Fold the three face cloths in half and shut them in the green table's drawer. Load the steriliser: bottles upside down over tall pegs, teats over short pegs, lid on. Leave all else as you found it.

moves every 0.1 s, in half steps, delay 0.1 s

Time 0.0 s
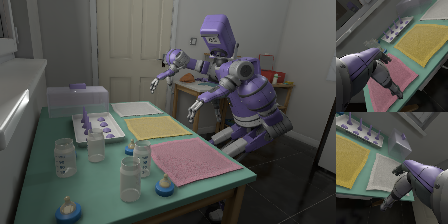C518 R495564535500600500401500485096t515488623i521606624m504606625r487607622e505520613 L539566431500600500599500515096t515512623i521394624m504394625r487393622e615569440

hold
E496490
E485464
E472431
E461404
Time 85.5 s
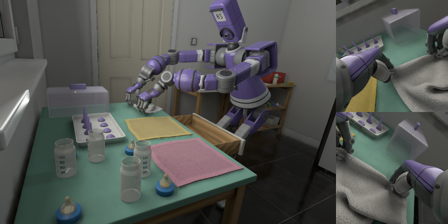C518 R451589549507600497412505453000t517545621i520560626m504558625r487555622e506517624 L470586515486597520588503547001t516457622i521441626m505442625r488448622e571536494

R502462501492500502500e499478521 L502468501495500492500
R503460502492500502500 L505468503496500495500
R505462503493500500500t501521490m501492496r500499500 L507468504498500496500
R508464505 L510470506
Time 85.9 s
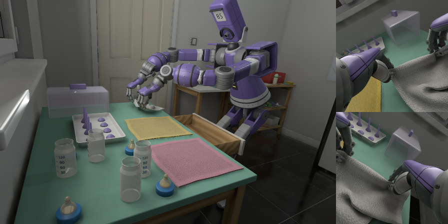C518 R452582549506599491412501453000t518545621i524559626m504557625r487553621e506513629 L471579515490598517588501547001t516457623i521441626m505442625r488448622e569532494

R512466508498500499500 L512470508498500499500
R513466509498500499500m500491496 L513468506
R515464507497500498500 L513468506498500499500e503480488
R516466508 L512470508
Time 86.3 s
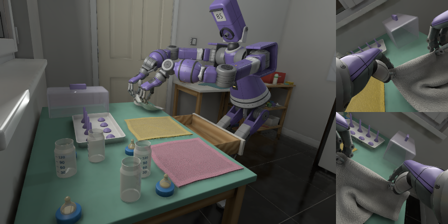C518 R454574551506599488412500453000t518545621i524559626m504557625r487552621e506510634 L473573516491598516588500547001t516457623i521441626m505442625r488448622e570529492

R515466510t501521489i496480492 L512470508498500499500
R513466509498500499500r500499500 L513472506
R513466506 L512470508498500499500
R511472505t501522489 L510474506
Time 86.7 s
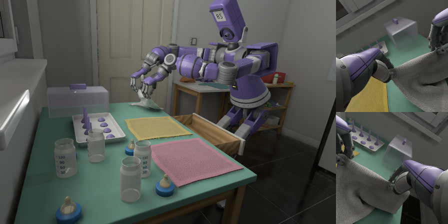C518 R457566553507599487412500453000t518545621i522559626m504556625r487552621e507506638 L476566518492599515588500547001t516457623i521441626m505442625r488448622e571526490

R508480505 L507482504499500497500
R505490503 L503492502
hold
R500500500
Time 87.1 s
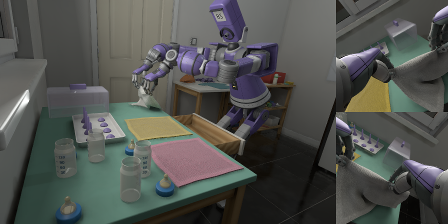C518 R459562554507599487412500453000t517545622i522560626m503556625r487551621e507504641 L478562519493599514588500547001t516457623i520441626m505442625r488448622e571524489

hold
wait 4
R508484505 L508484505
R518468509 L518466509
R523454512498500499500 L524454511
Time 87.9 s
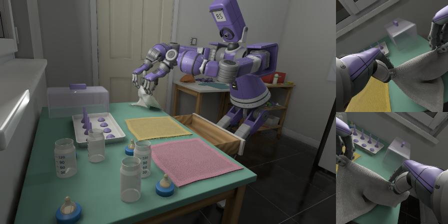C518 R460561554507599487412500453000t517545622i522560626m503556625r487551621e508503641 L479561519493599514588499547001t516457623i520441626m505442625r488448622e571523489

R526448514e508472524 L526450514e506472487
R528446516e512468526 L528446516500500500500
R531448515 L528446516
R528448516 L529446514
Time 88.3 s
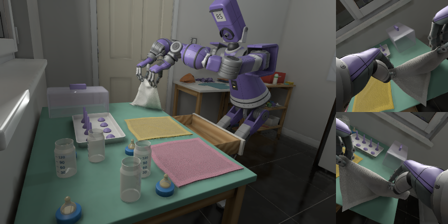C518 R465550557507599486412500453000t517545622i522560626m503556625r487551621e510498647 L484550522492599514588500547001t516457623i520441626m505442625r488448622e572518486

R526448514 L528448516
R523456512 L523458512
R516468508 L516470508
R510484504 L508482505
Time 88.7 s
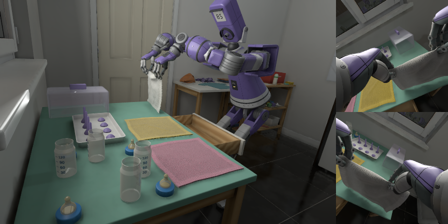C518 R471539560507599486412500453000t517545622i522560626m503556625r487551621e512494651 L490539525492599514588500547001t516457623i520441626m505442625r488448622e573514485

hold
R500500500
hold
hold
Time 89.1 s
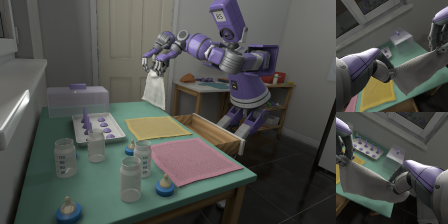C518 R472537561508599486412500453000t517545622i522560626m503556625r487551621e512493652 L491537526493599514588500547001t516457623i520441626m505442625r488448622e573512485

hold
hold
hold
hold
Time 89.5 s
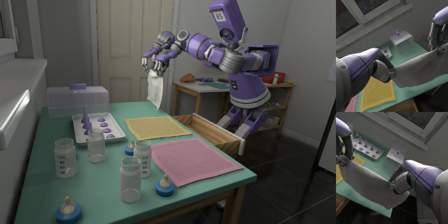C518 R472537561508599486412500453000t517545622i522560626m503556625r487551621e512493652 L491537526493599514588500547001t516457623i520441626m505442625r488448622e573512485

hold
hold
hold
hold
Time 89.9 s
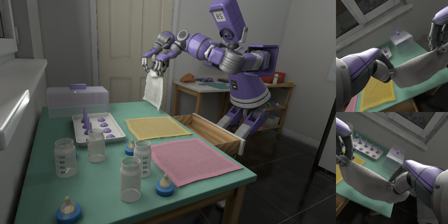C518 R472537561508599486412500453000t517545622i522560626m503556625r487551621e512493652 L491537526493599514588500547001t516457623i520441626m505442625r488448622e573512485

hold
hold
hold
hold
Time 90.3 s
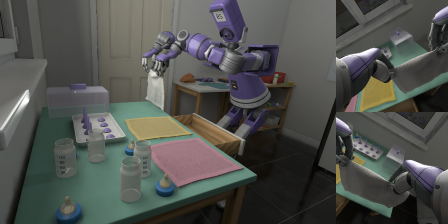C518 R472537561508599486412500453000t517545622i522560626m503556625r487551621e512493652 L491537526493599514588500547001t516457623i520441626m505442625r488448622e573512485

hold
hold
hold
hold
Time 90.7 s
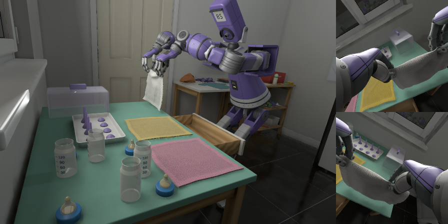C518 R472537561508599486412500453000t517545622i522560626m503556625r487551621e512493652 L491537526493599514588500547001t516457623i520441626m505442625r488448622e573512485

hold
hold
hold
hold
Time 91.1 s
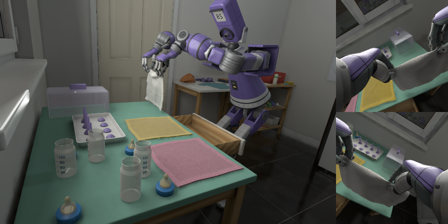C518 R472537561508599486412500453000t517545622i522560626m503556625r487551621e512493652 L491537526493599514588500547001t516457623i520441626m505442625r488448622e573512485

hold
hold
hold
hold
